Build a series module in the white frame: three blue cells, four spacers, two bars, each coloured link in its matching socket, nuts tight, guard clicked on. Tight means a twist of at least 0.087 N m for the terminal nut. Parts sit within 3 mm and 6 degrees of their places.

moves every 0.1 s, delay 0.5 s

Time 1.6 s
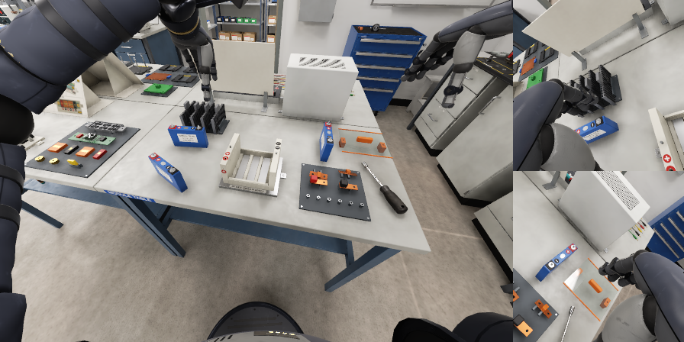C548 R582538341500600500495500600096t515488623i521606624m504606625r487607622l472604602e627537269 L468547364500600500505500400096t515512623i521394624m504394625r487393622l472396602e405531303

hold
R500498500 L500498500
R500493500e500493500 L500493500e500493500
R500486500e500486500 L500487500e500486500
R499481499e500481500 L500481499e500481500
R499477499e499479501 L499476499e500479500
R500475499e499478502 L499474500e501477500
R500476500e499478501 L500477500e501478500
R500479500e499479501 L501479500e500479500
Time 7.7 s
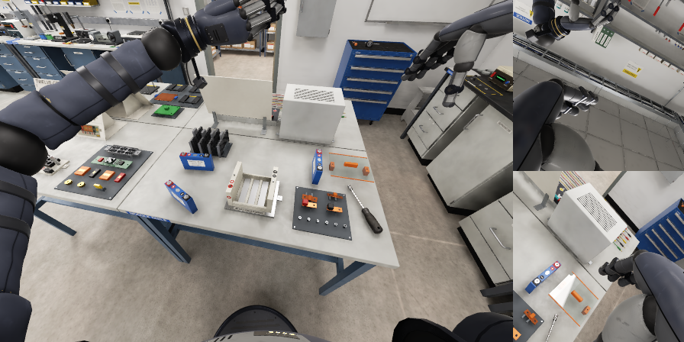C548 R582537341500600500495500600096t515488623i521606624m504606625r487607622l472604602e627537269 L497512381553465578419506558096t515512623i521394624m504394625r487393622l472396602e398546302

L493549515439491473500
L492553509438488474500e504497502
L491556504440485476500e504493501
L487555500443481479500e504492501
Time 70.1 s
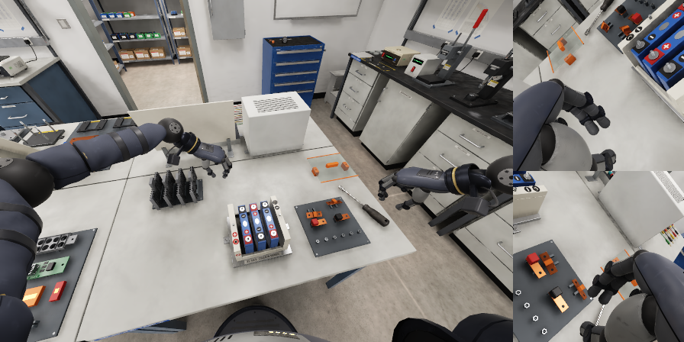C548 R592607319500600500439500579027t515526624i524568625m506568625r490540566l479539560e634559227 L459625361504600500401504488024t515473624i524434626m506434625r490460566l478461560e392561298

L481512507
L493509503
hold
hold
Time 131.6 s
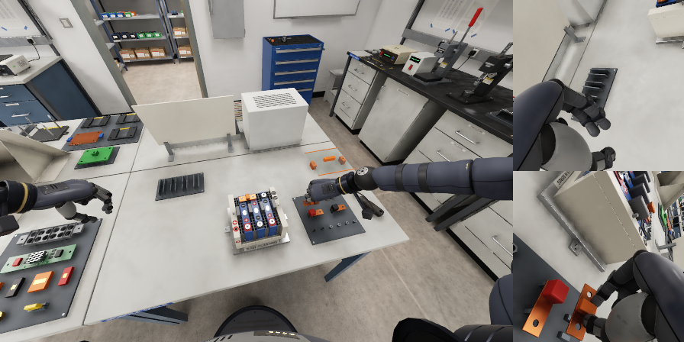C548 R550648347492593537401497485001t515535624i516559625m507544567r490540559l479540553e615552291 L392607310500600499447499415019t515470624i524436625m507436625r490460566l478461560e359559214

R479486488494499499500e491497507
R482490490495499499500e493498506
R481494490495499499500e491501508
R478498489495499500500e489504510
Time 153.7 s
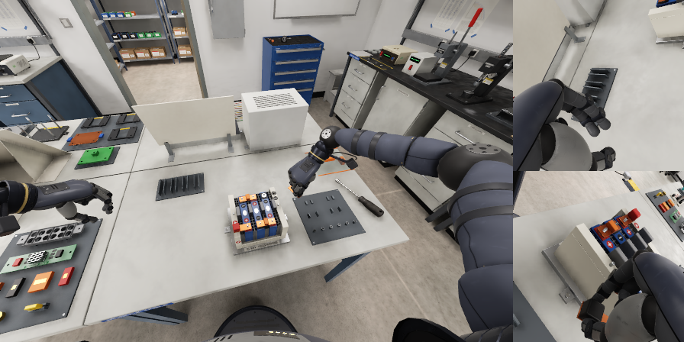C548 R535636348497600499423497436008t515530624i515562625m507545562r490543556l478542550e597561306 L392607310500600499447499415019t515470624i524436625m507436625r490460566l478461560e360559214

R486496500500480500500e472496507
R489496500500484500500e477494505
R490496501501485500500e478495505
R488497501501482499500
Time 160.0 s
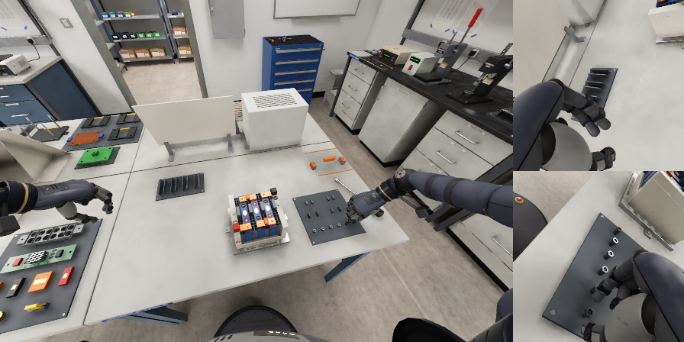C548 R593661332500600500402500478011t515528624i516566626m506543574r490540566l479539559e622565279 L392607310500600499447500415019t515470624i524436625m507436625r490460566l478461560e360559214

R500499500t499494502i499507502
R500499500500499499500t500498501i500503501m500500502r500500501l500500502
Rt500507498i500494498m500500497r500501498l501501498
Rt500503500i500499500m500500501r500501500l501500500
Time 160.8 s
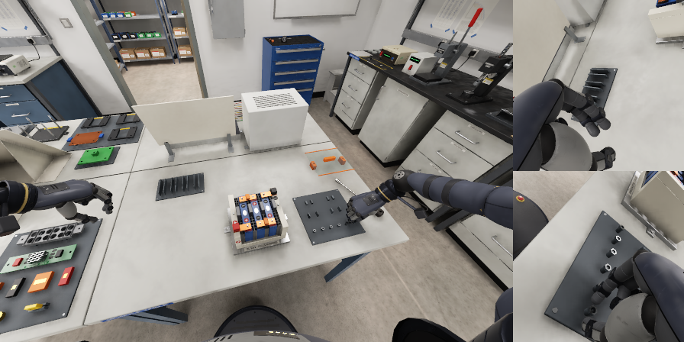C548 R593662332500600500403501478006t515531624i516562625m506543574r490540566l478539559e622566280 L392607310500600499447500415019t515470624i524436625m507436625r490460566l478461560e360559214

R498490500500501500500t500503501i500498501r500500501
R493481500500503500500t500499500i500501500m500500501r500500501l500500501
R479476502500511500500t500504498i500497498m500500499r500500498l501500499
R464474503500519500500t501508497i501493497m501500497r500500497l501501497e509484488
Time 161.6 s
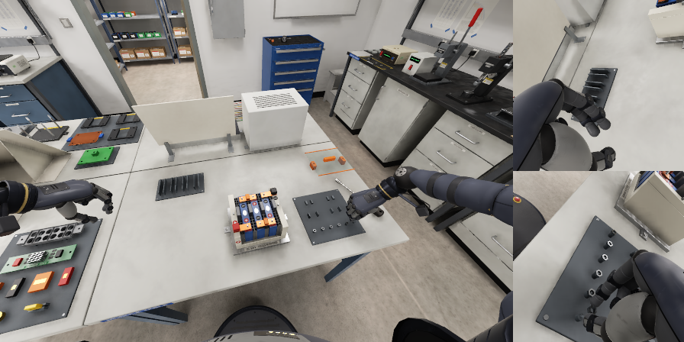C548 R590656332501600500402501482001t515536624i516559625m506543574r490540566l478539559e623564278 L392607310500600499447499415019t515470624i524436625m507436625r490460566l478461560e360559214

R458485503500521501500m500500497r500500497l500500498e493480516
R466488503500518501500m500500497r500500497l500500498
R471490502500515500500e490483516
R473490502500514500500m500500497r500501498l500501498e491492513
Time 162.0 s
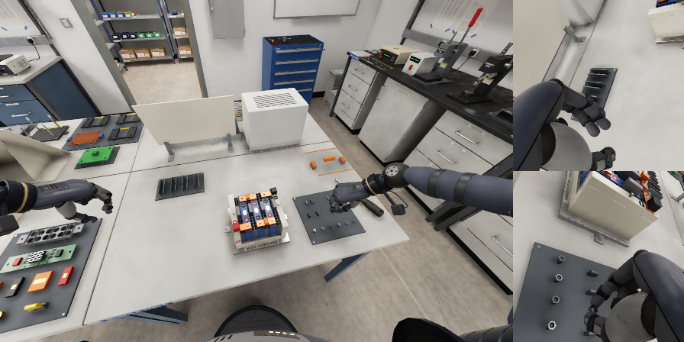C548 R569646335501600500402501519000t515537623i516558624m507544571r490540562l479539556e626557275 L392607310500600499447499415019t515470624i524436625m507436625r490460566l478461560e360559214

R472490502500515501500e493504510
R469489502500516501500e495516509
R466488503500517500500m500501498r499501499l500501499e493522511 Le500496500
R465488504500519500500e487521516
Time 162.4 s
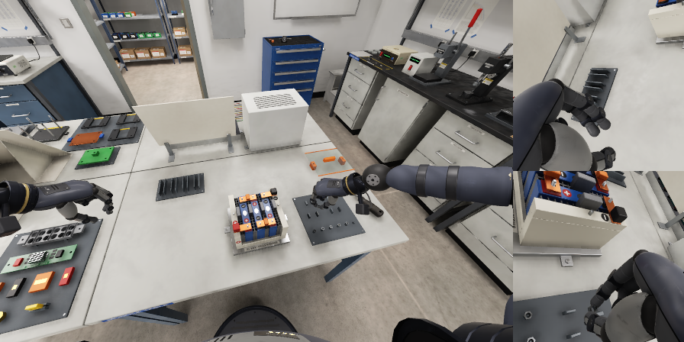C548 R552640336501600500412501547000t515537623i516558624m507544567r490540559l479540553e623550280 L392608310500600499447500415019t515470624i524436625m507436625r490460566l478461560e360559214

R459485505501523500500
R453483506501525500500r500501499
R459487504501521501500
R469492503500515500500
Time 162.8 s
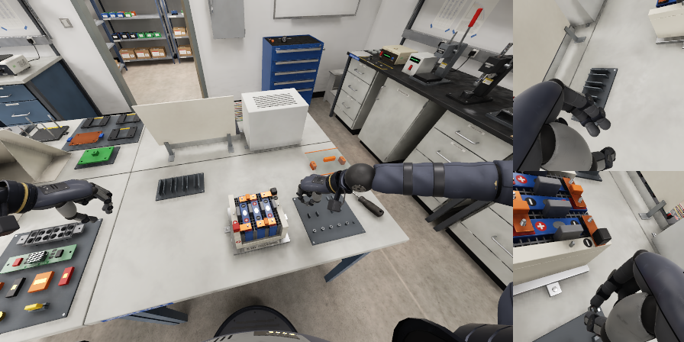C548 R538635337500600500424501565000t515537623i516558624m507544564r491541557l479541552e620550285 L392607310500600499447500415019t515470624i524436625m507436625r490460566l478461560e360559214

R476496502500513500500e472505521
R477499502500513500500e471505520
R470501503500515500500e461507523
R463502503500518500500
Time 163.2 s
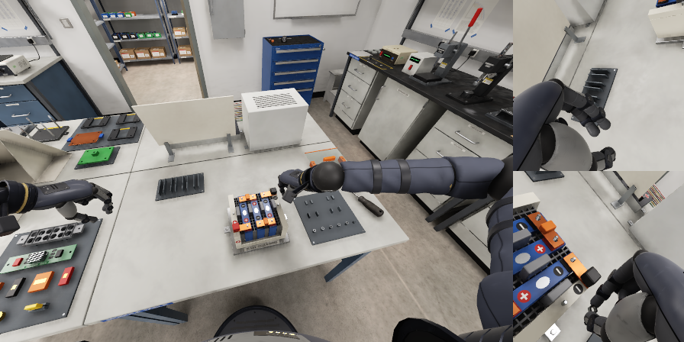C548 R520629339500600500450500587000t515537623i516558624m507545563r490542556l478541551e610558296 L392607310500600499447500415019t515470624i524436625m507436625r490460566l478461560e360558214

R465501503500517500500
R471501502500514500500
R470505502500515500500
R467509503501518500500e449513510
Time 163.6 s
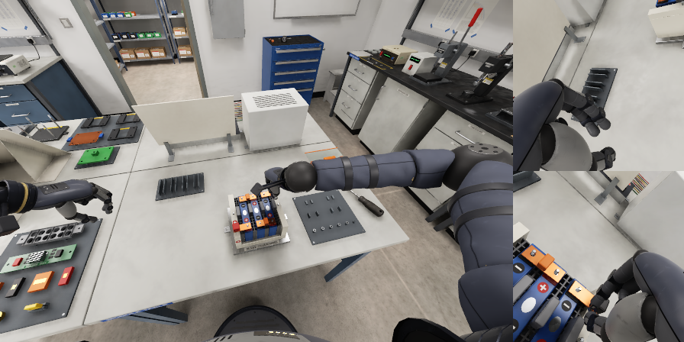C548 R508627341500600500470500595000t515537623i516558624m507545563r490542556l478541551e597561306 L392607310500600499447499415019t515470624i524436625m507436625r490460566l478461560e359558214

R473514502501514499500e458511506
R483516501500508499500
R493511501500503500500
hold
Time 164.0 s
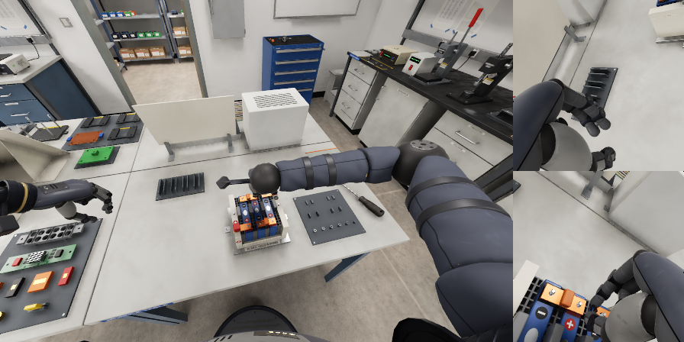C548 R494628342500600500494500600000t515537623i516558624m507545563r490542556l478541551e579565314 L392607310500600499447500415019t515470624i524436625m507436625r490460566l478461560e360558214

R502500500
hold
hold
R501502500500502501500
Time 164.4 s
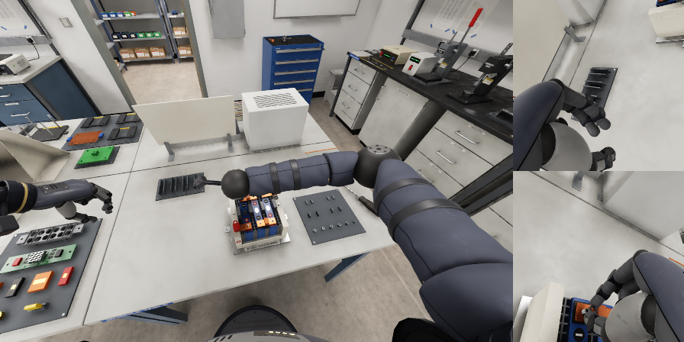C548 R484634342501600500512500599000t515537623i516558624m507545563r490542556l478541551e562571317 L393607310500600499447500415019t515470624i524436625m507436625r490460566l478461560e360558214

R502504500500504502500
R502504499
R501503499501501501500
R500502500
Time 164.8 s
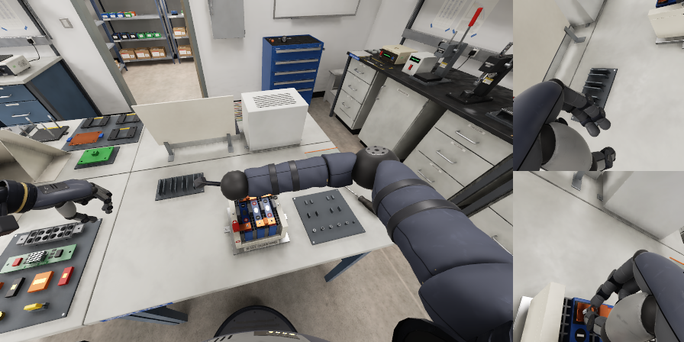C548 R484634343500600500512500599000t515537623i516558624m507545563r490542556l478541551e560571317 L392607310500600499447500415019t515470624i524436625m507436625r490460566l478461560e359558214

R499501501500500500500
R499500500
R500500499
R501500499
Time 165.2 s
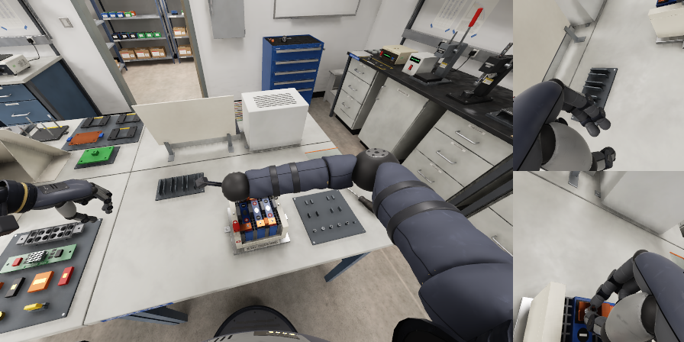C548 R484636343498600500515500599000t515537623i516558624m507545563r490542556l478541551e561573316 L392607310500600499447500415019t515470624i524436625m507436625r490460566l478461560e360558214

R502500499
R502500500
R501501501
hold
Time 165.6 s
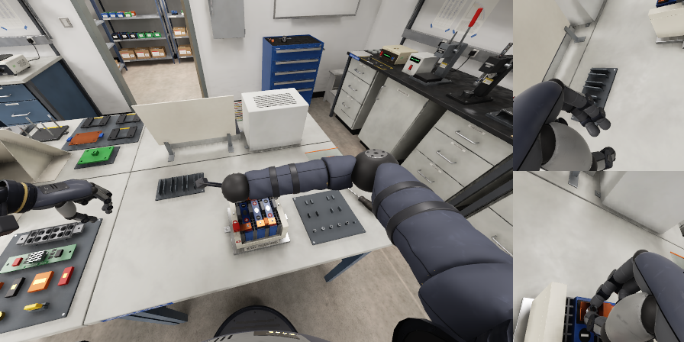C548 R484636343498600501516500599000t515537623i516558624m507545563r490542556l478541551e561573316 L392607310500600499447500415019t515470624i524436625m507436625r490460566l478461560e360558214

R499502500
hold
hold
hold
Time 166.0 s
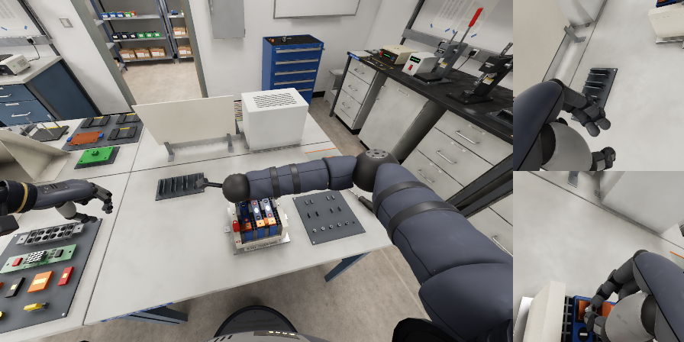C548 R485636343498600501516499599000t515538623i516558624m507545563r490542556l478541551e561573316 L392607310500600499447500415019t515470624i524436625m507436625r490460566l478461560e360558214

R501496499
R501492499
R500493500
Rt500502500i500498500r500501500
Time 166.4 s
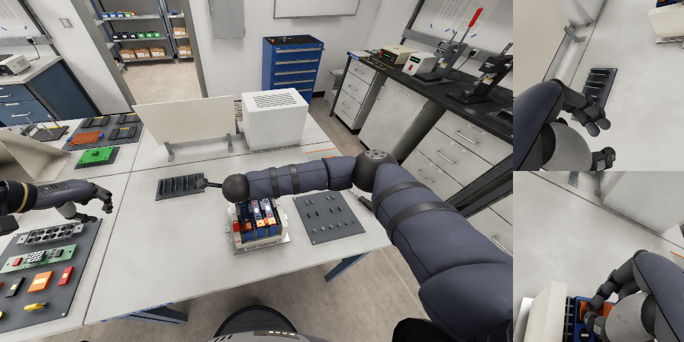C548 R484637343498600501516499599000t515537623i516558624m507545563r490542556l478541551e561573316 L392607310500600499447500415019t515470624i524436625m507436625r490460566l478461560e360558214

R500499500t500503499i500497499
Rt499494502i499507502m500499503r500500502l500499502
Rt499499502i499502502m499499512r500498510l501498509
Ri499502502
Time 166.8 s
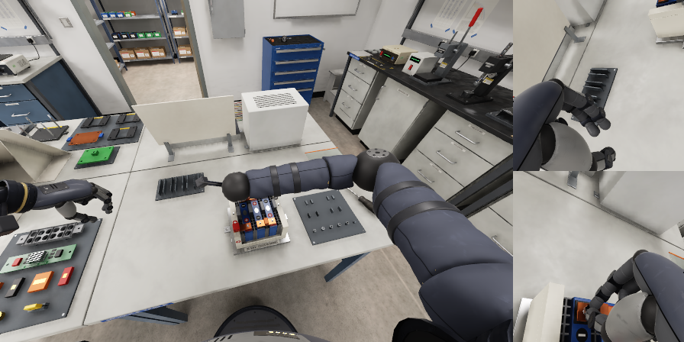C548 R484634343498600501516499599000t516542622i517554623m507545563r490542556l478541551e562573316 L392607310500600499447500415019t515470624i524436625m507436625r490460566l478461560e360558214

Rt500503501i500498501
Rt500501500
R500495500t500489500i499507500
R500488500t500489500
R505485499
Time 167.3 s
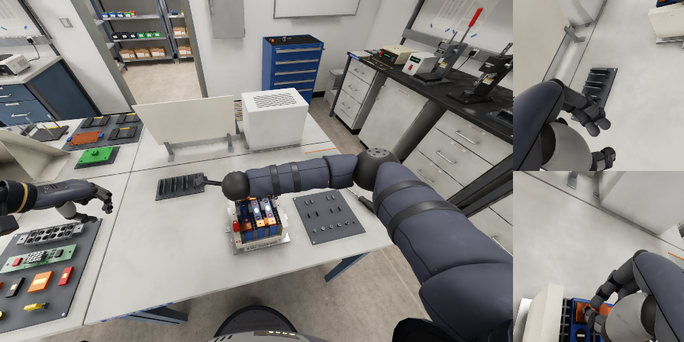C548 R484634343498600501516500599000t515539624i516558625m507543567r490541560l478540554e562572317 L392607310500600499447500415019t515470624i524436625m507436625r490460566l478461560e360558214

R512486498
R525490497500501500500i500501500
R540496496500502500500e536494494
R551502494500502500500e546494489
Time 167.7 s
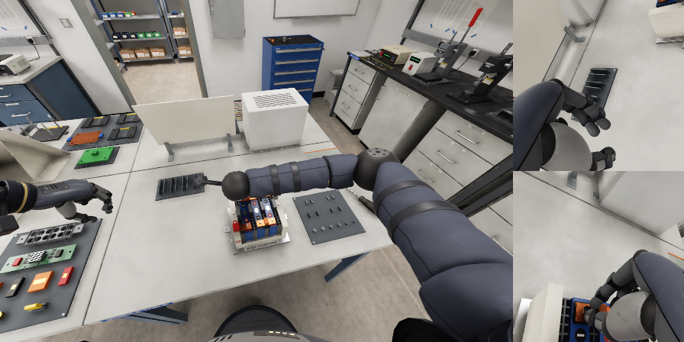C548 R484633343498600501516499599000t515539624i516558626m506544575r490541566l479539560e562572317 L392607310500600499447500415019t515470624i524436625m507436625r490460566l478461560e360558214

R556505493499502500500e550497483
R557508493499503499500e551498479
R556510493e549498475
R555512493500502499500e548498471
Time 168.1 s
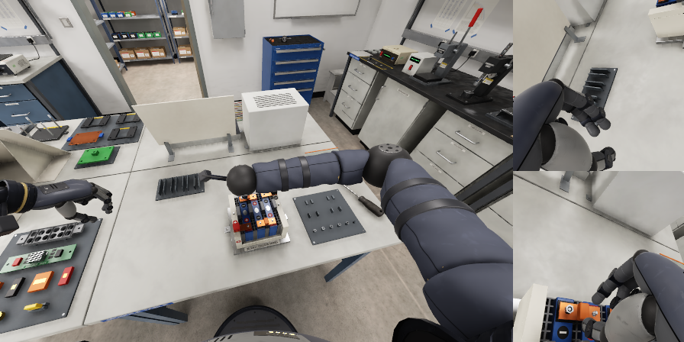C548 R490628342498600501516499599008t515530624i515563625m506544575r490541566l479539560e568569316 L392607310500600499447500415019t515470624i524436625m507436625r490460566l478461560e360558214

R555514493500503500500e544497468
R555516493e543495464
R555517493500502500500
R555517493500503499500
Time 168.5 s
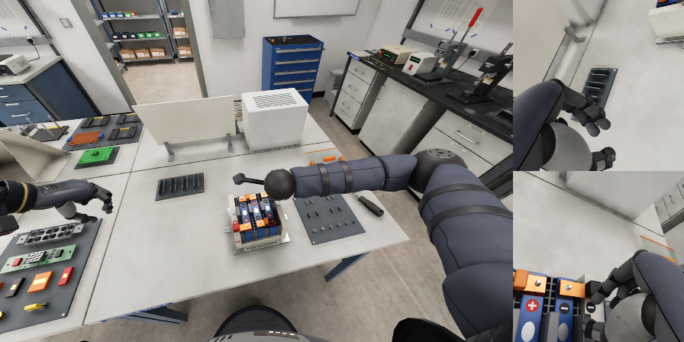C548 R513630339498600501520500598008t515530624i515563625m506544575r490541566l479539560e589568309 L392607310500600499447500415019t515470624i524436625m507436625r490460566l478461560e359558214

R555517493499503499500
R554516493
R554516493500502500500e524491459
R552517494500503500500e518491465
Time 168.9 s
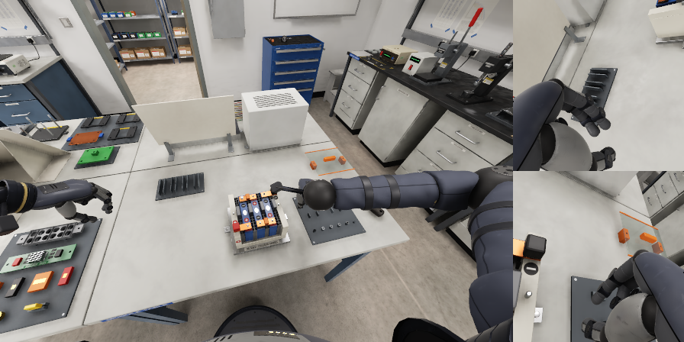C548 R538636336499600501523500597008t515530624i515563625m506544575r490541566l479539560e610566295 L392607310500600499447500415019t515470624i524436625m507436625r490460566l478461560e360558214

R549518495e513493470
R537519495500501499500e508495481
R522518497e503500492
R509513499500501500500
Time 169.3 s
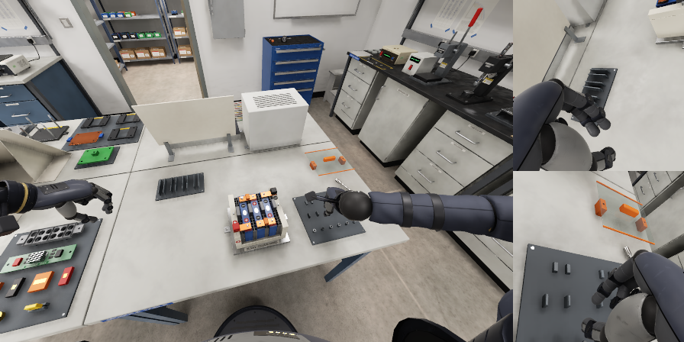C548 R562643333500600500526500596009t515530624i515563625m506544575r490541566l479539560e624564276 L392607310500600499447500415019t515470624i524436625m507436625r490460566l478461560e360558214

hold
hold
hold
R500508501
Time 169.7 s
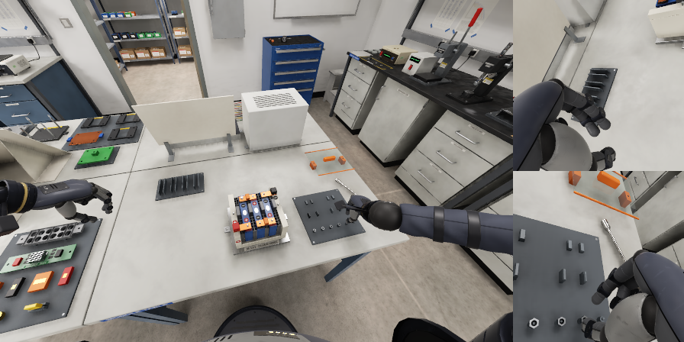C548 R583651330500600500529500596009t515530624i515563625m506544575r490541566l479539560e630561264 L392607310500600499447500415019t515470624i524436625m507436625r490460566l478461560e359558214

R499516501501500500500
R499516501
R500512501
R500506500
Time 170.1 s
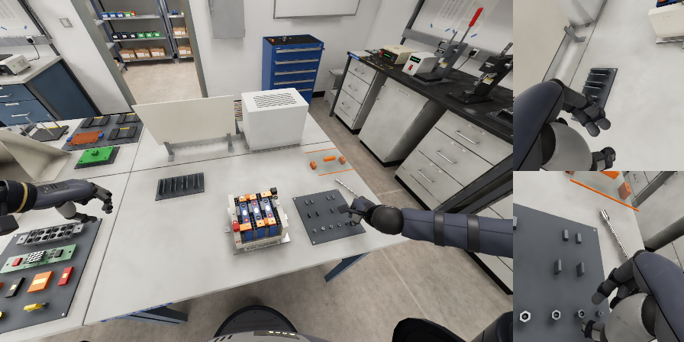C548 R585654330500600500530500595009t515530624i515563625m506544575r490541566l479539560e630562263 L392607310500600499447500415019t515470624i524436625m507436625r490460566l478461560e360558214

hold
R500500499
hold
Rt500505500i500496500
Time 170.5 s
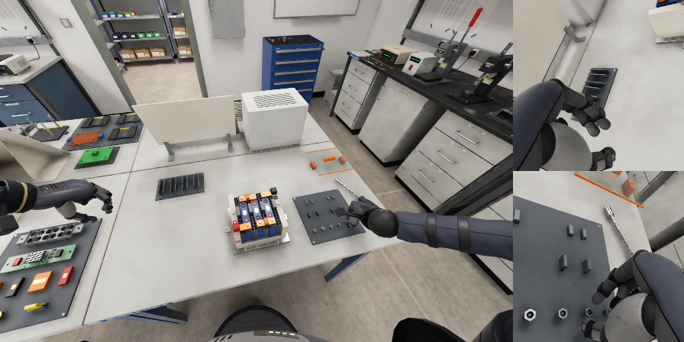C548 R585659330500600501530500595009t515530624i515563625m506544575r490541566l479539560e629564265 L392607310500600499447500415019t515470624i524436625m507436625r490460566l478461560e360558214

Ri500495500
R500501500499500500500t500505500i500495500
Rt500505500i501495500
Rt500505500i501495500
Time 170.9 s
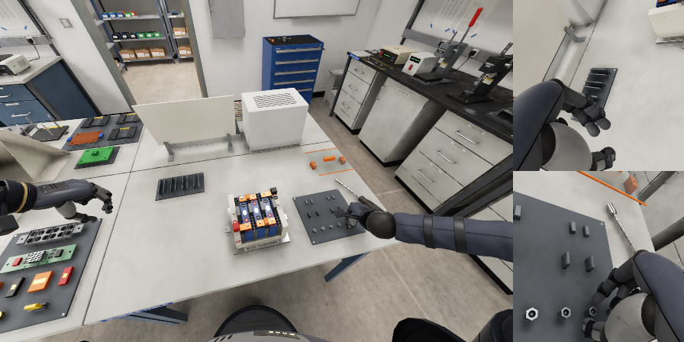C548 R585661330500600501530499595009t515530624i515563625m506544575r490541566l479539560e629565266 L392607310500600499447500415019t515470624i524436625m507436625r490460566l478461560e360558214

Rt500502499i500497499m500500499
Rt501506497i501493497m500500498r500500498l500500498
Rt501511496i502489496m500500497r500500497
R500498500t501512496i502490496m500500497l501500497
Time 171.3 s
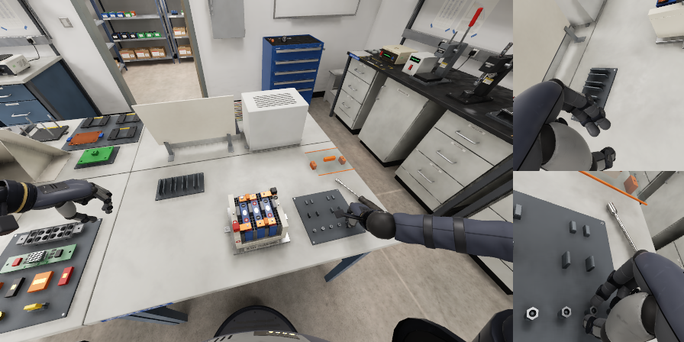C548 R585661330500600500530500595002t515535625i516559626m506544575r490541566l479539560e629565266 L392607310500600499447500415019t515470624i524436625m507436625r490460566l478461560e360558214

R498490500m500500497r500500497
R494481501i501489496m500500497r500500497l501500498
R481475503500499500500m500500497r500500497l500500498
R466473506m500500497r500500497l500500498
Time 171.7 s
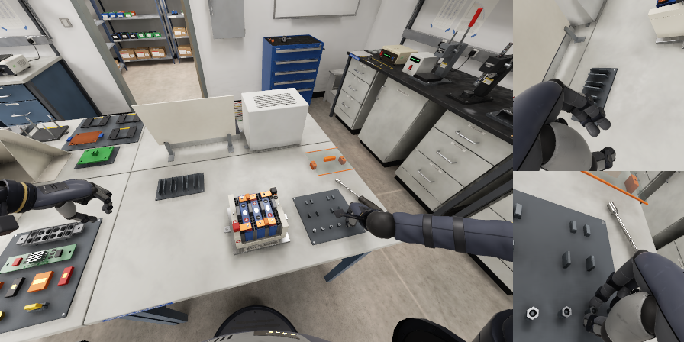C548 R585661330500600500530500595000t515536624i516557626m506544574r490541566l479539559e629565266 L392607310500600499447500415019t515470624i524436625m507436625r490460566l478461560e360558214

R454474508500498499500e488501528
R448476509500497500500t502511496i502490496m500500497r500501497l500501498e481503536
R446478510500496500500e477504539
R446479509500496500500m500500497l500501498e473505540
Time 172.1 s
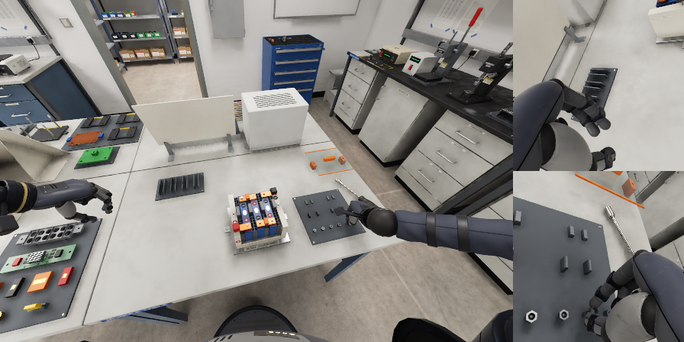C548 R584657330500600500530500595000t515536624i516556625m506544570r490541562l479539556e629563265 L392607310500600499447499415019t515470624i524436625m507436625r490460566l478461560e360558214

R445478509500497500500t502511497m500500497r499501498l500501498e469504541
R445478509500497500500e466502540
R446478509499497500500e462501538
R447479509499497500500e460499535
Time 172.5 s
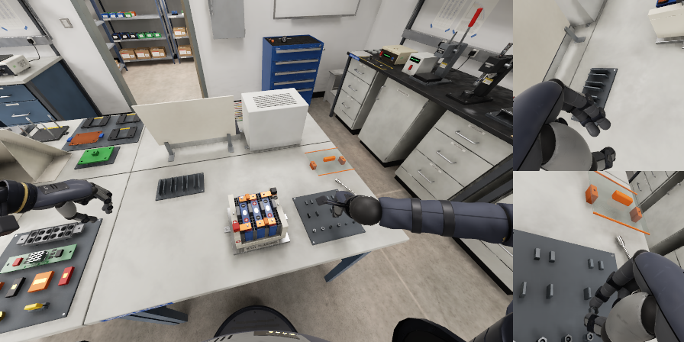C548 R565646334500600500527500596000t515536624i516556625m506544567r490541559l479540554e624564276 L392607310500600499447500415019t515470624i524436625m507436625r490460566l478461560e360558214

R453482508500497500500e464497529
R461485506e468496523
R471491504500498500500
R479496503
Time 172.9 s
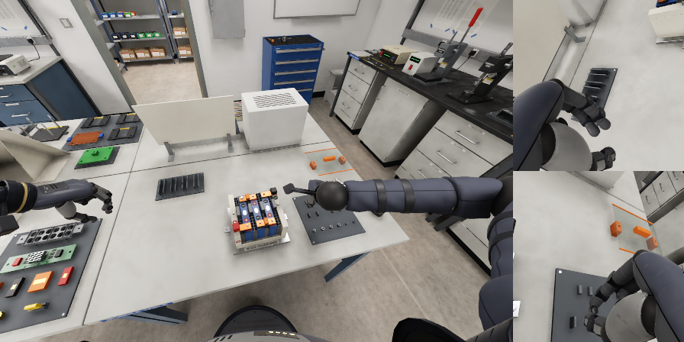C548 R541636338500600500522500598000t515536624i517556625m506545563r490542556l478541551e611565294 L392607310500600499447500415019t515470624i524436625m507436625r490460566l478461560e359558214

R482499503
R482500503500499501500
R482501503
R481500504501499500500
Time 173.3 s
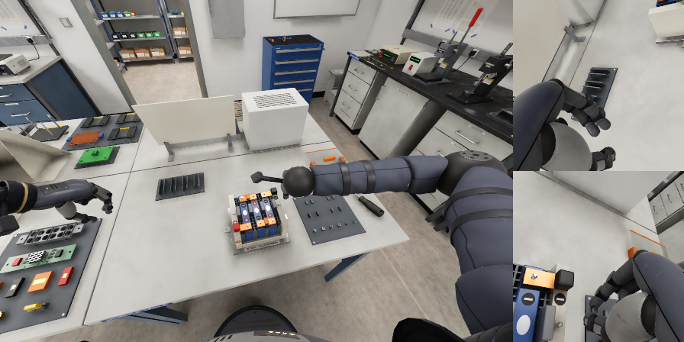C548 R521628341501600500518500598000t515537624i516556625m506545563r490542556l478541551e595564307 L392607310500600499447499415019t515470624i524436625m507436625r490460566l478461560e360558214

R478500504501498500500
R475501504e478501508
R475505504500499500500e474501508
R477509503500499500500
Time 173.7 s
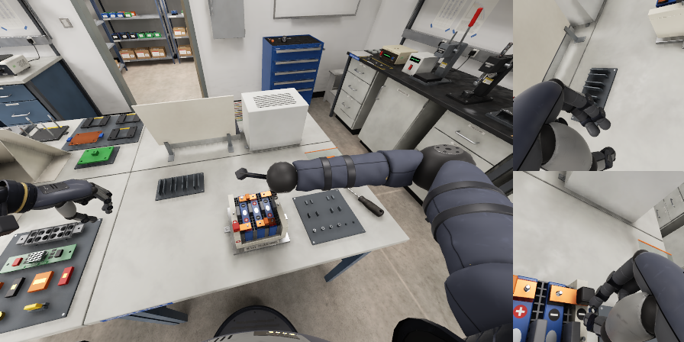C548 R511627343500600499516501599000t515537624i516556625m506545563r490542556l478541551e587565311 L392607310500600499447499415019t515470624i524436625m507436625r490460566l478461560e360558214

R484515502
R492518501
R497512501
hold
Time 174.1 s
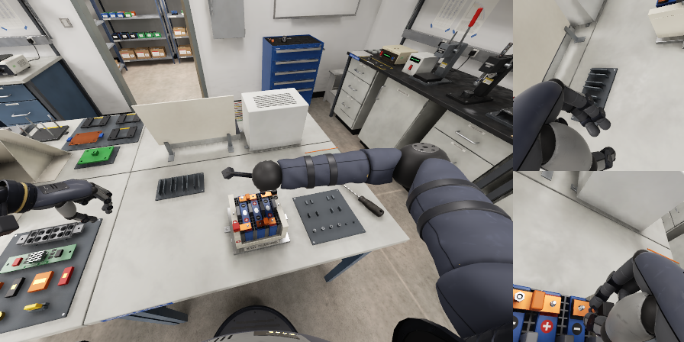C548 R502628344500600500514500599000t515537624i516556625m506545563r490542556l478541551e578566314 L392607310500600499447500415019t515470624i524436625m507436625r490460566l478461560e360558214

hold
R500499499500499500500
Rt503511496i501490497r500501500
hold
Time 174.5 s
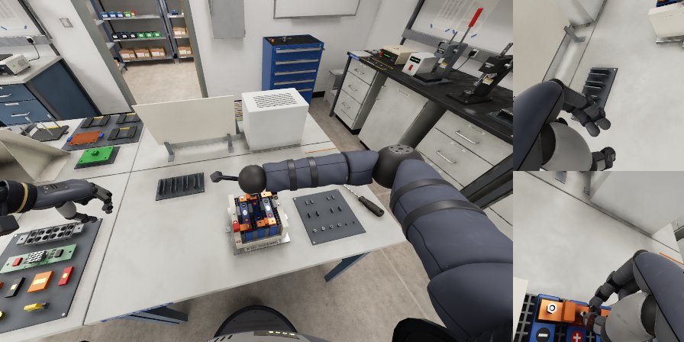C548 R494634346500600500513500599000t515537624i516556625m506545563r490542556l478541551e571570316 L392607310500600499447500415019t515470624i524436625m507436625r490460566l478461560e360558214

R501500500
R500501500499502501500
R500503499499504501500
R500503499t500509497i502488496
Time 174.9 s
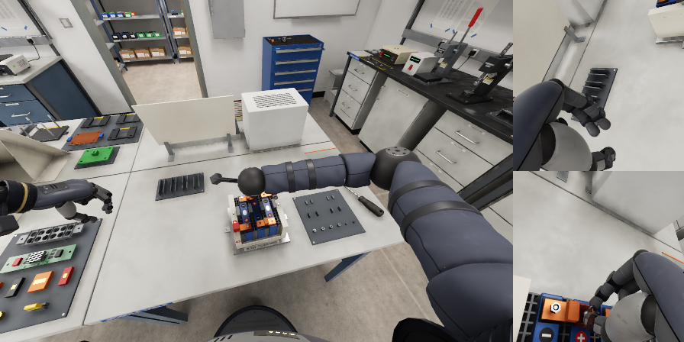C548 R494635346500600500513500599000t515537624i516556625m506545563r490542556l478541551e570571316 L392607310500600499447500415019t515470624i524436625m507436625r490460566l478461560e360558214

R500503499500501500500
R500502500
R499501500
hold
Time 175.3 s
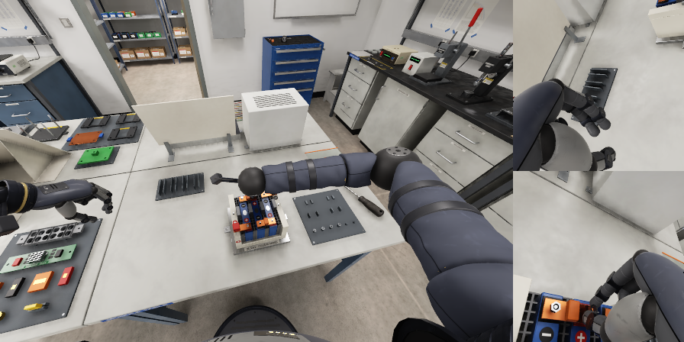C548 R494635346500600499514501599000t517538624i516558626m506544563r490543556l478541551e570571315 L392607310500600499447500415019t515470624i524436625m507436625r490460566l478461560e360558214

R500500499
R501500498
hold
R501501500
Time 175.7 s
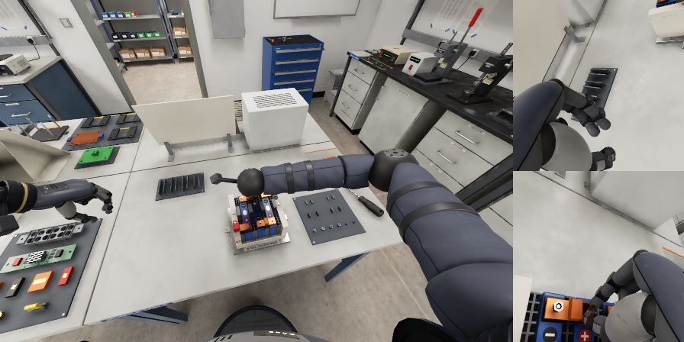C548 R494636345499600499516501599000t517537624i516557626m506544563r490543556l478541551e570572315 L392607310500600499447500415019t515470624i524436625m507436625r490460566l478461560e360558214

R501501501
R501501501
R500502500
hold
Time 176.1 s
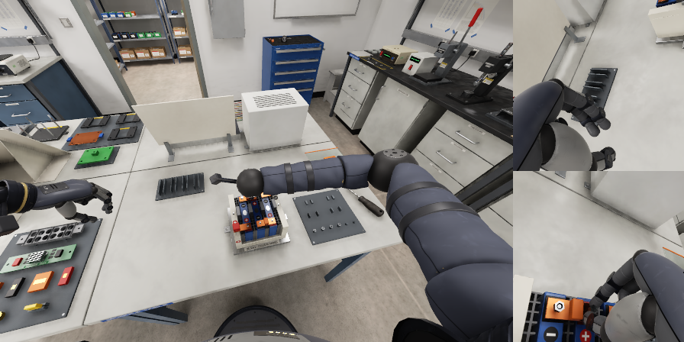C548 R494636345499600499516501599000t517537624i516557626m506544563r490543556l478541551e570572315 L392607310500600499447500415019t515470624i524436625m507436625r490460566l478461560e360558214

hold
R500501500t500505499i501494498
R501500500t499500500i500499500
Rt500499500i500502500
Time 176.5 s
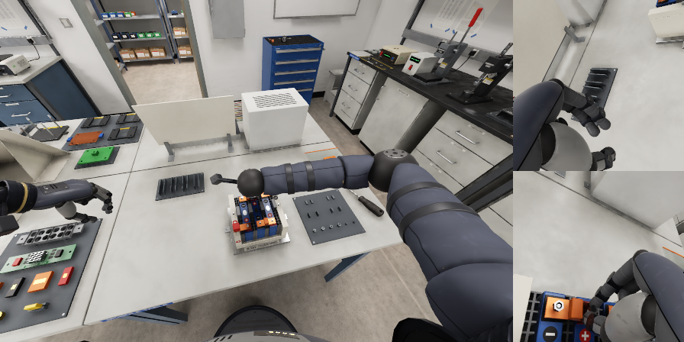C548 R494636345499600499516501599000t517537624i516557626m506544563r490543556l478541551e570572315 L392607310500600499447500415019t515470624i524436625m507436625r490460566l478461560e360558214

Rt500498500i499503500
Rt501497500i500504500
R500499501t500495500i499506500m500500502r500499502l500499501
R500493501t499497500m500499505r500499504l501497503
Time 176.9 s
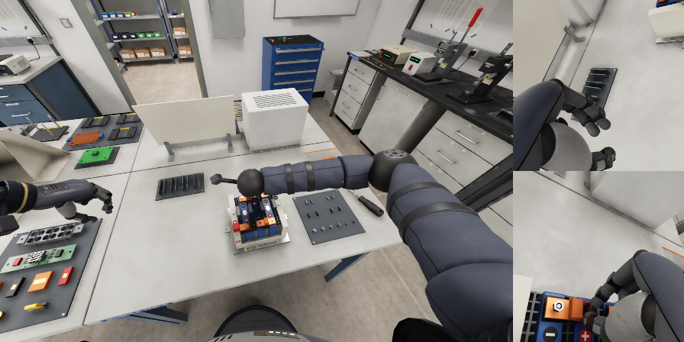C548 R494636345499600499516501599000t516536624i516557625m506544563r490543556l478541551e570572315 L392607310500600499447500415019t515470624i524436625m507436625r490460566l478461560e360558214

R501487500t499498500i500502500m500499504l500498505
R507484498500501500500m500499507r500499506l500499503e508489501
R514484497m500500505r500499505l500500502e515489499
R522489495500501500500m500500505r500499505l501500502e521492496
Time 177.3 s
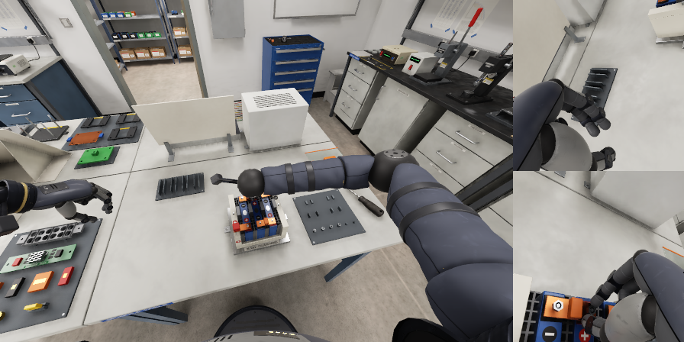C548 R494636345499600499516501599004t516533624i516560626m506544563r490543556l478541551e570572315 L392607310500600499447500415019t515470624i524436625m507436625r490460566l478461560e360558214

R529496494500501500500r500500502e526494493
R531499494500502500500m500500502r500500501l501500502
R531501494r500500501l500500502
R529503493500501500500
